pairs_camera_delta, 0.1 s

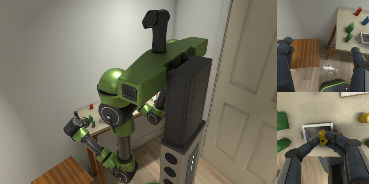R -239 161 1516, -18 79 58, 82 -21 54, 10, tips 0 -14 145, 12 13 146, -12 12 146. L -383 218 1224, -45 26 85, 78 -34 52, 126, tips 0 75 145, 12 -74 147, -12 -74 147. Base. Camera 1791, -3 -86 -51

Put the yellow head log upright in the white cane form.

R: position x=+0 y=+6 z=+4 rotation rx=+0.0 ry=+0.0 rz=+0.1 grip=-10 thumb thumb_x=+0 thumb_y=+2 thumb_z=-1 index index_x=+0 index_y=-3 index_z=-1 middle middle_x=+0 middle_y=-1 middle_z=+0 | L: position x=+0 y=+0 z=+0 index index_x=+0 index_y=+0 index_z=+0 middle middle_x=+0 middle_y=+0 middle_z=+0
